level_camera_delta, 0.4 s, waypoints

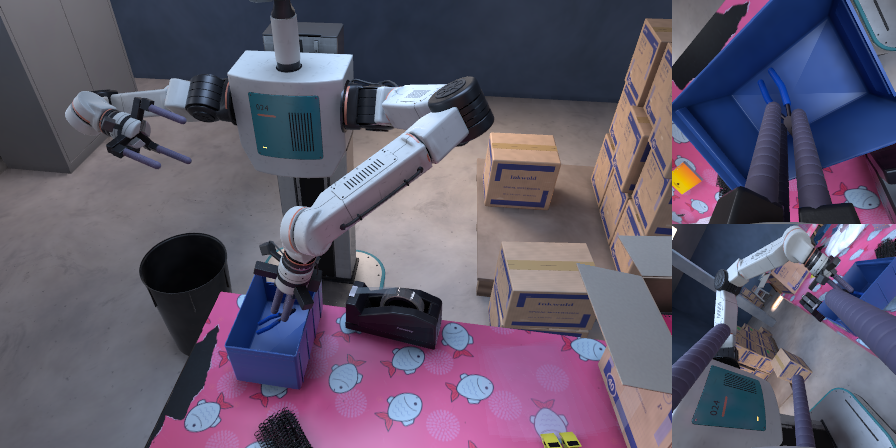R -389 622 1004, 89 17 -42, -43 3 -90, 116. L -153 871 733, -30 95 2, 54 15 83, 16. Camera 982, -3 65 76, 100 4 0

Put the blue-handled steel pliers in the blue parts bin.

R500500500500500500500 L500540499500500500493
